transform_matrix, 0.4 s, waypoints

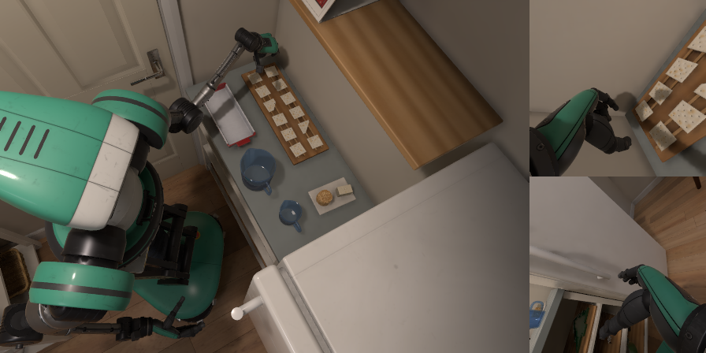R 186 -235 766, 68 73 -11, 66 -67 -36, 96, tips 15 -12 123, 21 106 124, 4 106 125, -13 107 122, -28 104 102. L 337 731 981, -17 32 -93, -89 -46 0, 38, tips 15 -10 124, 16 -83 125, 6 -44 74, -10 -40 67, -21 -39 59. Base. Camera 348 -225 2089, 3 37 -93, 99 9 7
right matrix: 0.332 0.656 0.678 0.186 -0.168 -0.666 0.727 -0.235 0.928 -0.355 -0.111 0.766; gripper: 0.096; thumb: 0.015 -0.012 0.123; index: 0.021 0.106 0.124; middle: 0.004 0.106 0.125; ring: -0.013 0.107 0.122; little: -0.028 0.104 0.102
left matrix: 0.426 -0.889 -0.168 0.337 -0.829 -0.458 0.322 0.731 -0.363 0.002 -0.932 0.981; gripper: 0.038; thumb: 0.015 -0.010 0.124; index: 0.016 -0.083 0.125; middle: 0.006 -0.044 0.074; ring: -0.010 -0.040 0.067; little: -0.021 -0.039 0.059
base: 0.000 0.000 0.000

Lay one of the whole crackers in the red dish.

right matrix: 0.333 0.656 0.678 0.186 -0.167 -0.667 0.726 -0.235 0.928 -0.355 -0.112 0.766
left matrix: 0.422 -0.889 -0.179 0.370 -0.827 -0.459 0.326 0.755 -0.372 0.010 -0.928 0.889
